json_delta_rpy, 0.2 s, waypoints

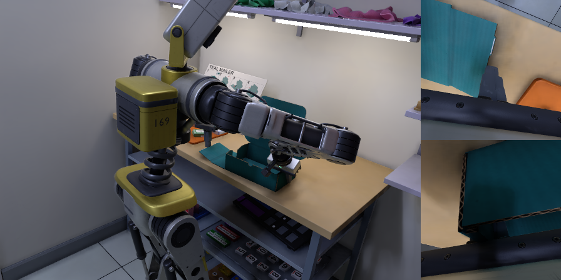R 464 -126 22, 51 10 -85, -20 98 0, 9. L 377 251 34, 3 -12 -99, -21 97 -12, 0. Base. Camera -516 -812 660, 59 70 -40, 78 -62 8

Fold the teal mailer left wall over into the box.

{"right": {"position": {"x": 0.5, "y": 1.3, "z": -3.1}, "rotation": {"roll": 0.4, "pitch": -0.8, "yaw": 0.1}, "grip": 0.00}, "left": {"position": {"x": 3.5, "y": -18.9, "z": 16.6}, "rotation": {"roll": -8.3, "pitch": -4.4, "yaw": -0.2}}, "base": {"forward": 0.1, "left": 0.0, "turn_left": 0.0}}
